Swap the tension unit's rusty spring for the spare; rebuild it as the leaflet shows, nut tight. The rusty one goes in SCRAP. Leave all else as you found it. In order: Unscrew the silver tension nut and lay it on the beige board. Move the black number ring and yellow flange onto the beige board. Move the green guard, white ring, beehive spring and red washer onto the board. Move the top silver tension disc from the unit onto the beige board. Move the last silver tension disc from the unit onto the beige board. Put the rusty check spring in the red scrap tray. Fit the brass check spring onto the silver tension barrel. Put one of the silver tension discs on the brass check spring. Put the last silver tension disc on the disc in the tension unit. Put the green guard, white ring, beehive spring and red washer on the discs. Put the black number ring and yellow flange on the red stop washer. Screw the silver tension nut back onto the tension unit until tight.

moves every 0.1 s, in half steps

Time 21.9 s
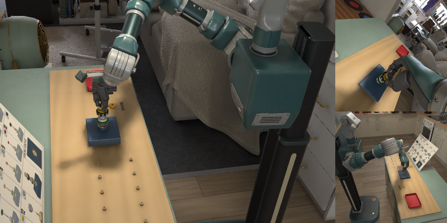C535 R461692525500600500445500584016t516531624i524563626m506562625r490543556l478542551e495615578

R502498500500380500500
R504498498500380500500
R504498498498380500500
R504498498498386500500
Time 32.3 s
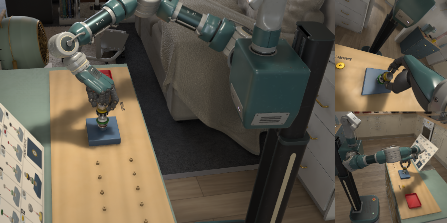C535 R460692526500600501595500469030t515524624i524569626m506570625r490541566l479539560e491625584

R504498498498604502500t500505500i500493500m500495500e529496593
R504496498498558500500t500505500i500493500m500494500
Rt500499500i500493500m500499500
Rt500502499i500498499m500498499
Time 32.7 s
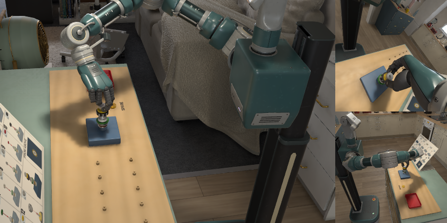C535 R461692526501600501570500428019t515529625i524562626m507564626r490541566l479539560e495624596

Rt501508498i499497498m500496498r500500499l500500499
Rt501515495i499495497m499494497r500500497l501500497
R502500498500482502500t500512497i499495498m499495498
R502500498500436502500t500510497r500500497
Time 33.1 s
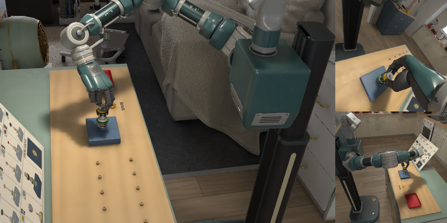C535 R461692526500600500573500432017t516530624i524563625m506563625r490541563l479539557e495625595

R502498496500396500500t500509498r500500497l501500497
R502500496500382500500t500510497i499494498
R502500496500380500500t500511497i499493498m500495498r500500497e481510409
R504498498500378500500t499513496i499491498m500494498r500500497l500500498
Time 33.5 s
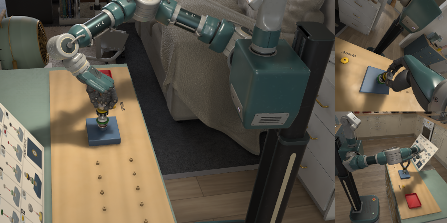C535 R460692526500600499600500505017t516531624i524563625m506562625r490540560l480539555e489629578

R504498498502378500500l500500498
R504500498502378500500r500501498
R502500498502378500500l500501499e507478472
R502498498500378502500
